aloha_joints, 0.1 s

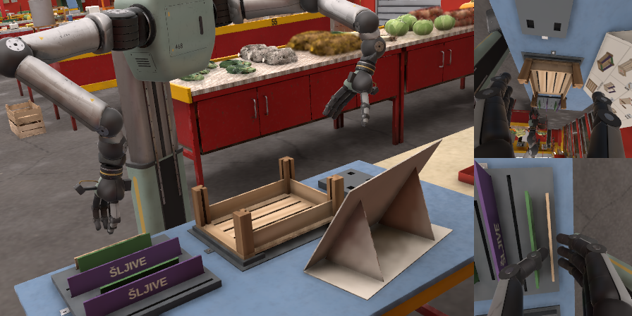R joints 81 95 -126 122 -62 -27 -46, 193 -498 94, -15 -16 -98, -93 34 9, 13, tips 0 -16 145, 23 14 146, 0 15 147, -23 14 146. L joints 95 33 -112 68 -63 41 -70, 600 175 253, -18 -48 -86, 94 -35 -1, 126, tips 0 76 145, 23 -74 147, 0 -74 147, -23 -74 147. Torso joints 915. Base. Camera 1294 -1302 722, -58 74 -34, 81 58 -10
[1.655, 0.582, -1.960, 1.187, -1.105, 0.708, -1.225, 1.00, 0.000, 0.076, 0.145, 0.023, -0.074, 0.147, 0.000, -0.074, 0.147, -0.023, -0.074, 0.147, 1.412, 1.663, -2.192, 2.136, -1.089, -0.470, -0.806, 0.11, 0.000, -0.016, 0.145, 0.023, 0.014, 0.146, 0.000, 0.015, 0.147, -0.023, 0.014, 0.146, 0.915, 0.000, 0.000, 0.000]

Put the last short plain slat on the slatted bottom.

[1.653, 0.580, -1.961, 1.185, -1.104, 0.709, -1.226, 1.00, 0.000, 0.075, 0.145, 0.023, -0.074, 0.147, 0.000, -0.074, 0.147, -0.023, -0.074, 0.147, 1.387, 1.664, -2.187, 2.125, -1.062, -0.476, -0.812, 0.11, 0.000, -0.016, 0.145, 0.023, 0.014, 0.146, 0.000, 0.014, 0.147, -0.023, 0.014, 0.146, 0.915, 0.000, 0.000, 0.000]
